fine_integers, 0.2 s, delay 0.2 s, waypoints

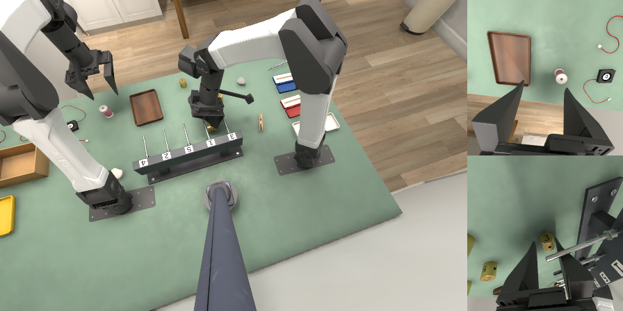R 258 -38 30, -23 34 -91, -97 -6 23, 36. L 397 292 107, -5 -3 -100, -1 100 -3, 75. Camera -105 -14 619, 36 -9 -93, -24 -97 0
25772,-3792,2993,-21408,21003,6297,3600,39693,29174,10743,113,-30951,422,7500

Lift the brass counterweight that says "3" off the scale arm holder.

25384,-3792,2246,-21412,21029,6300,3600,39693,29171,10743,111,-30951,422,7500
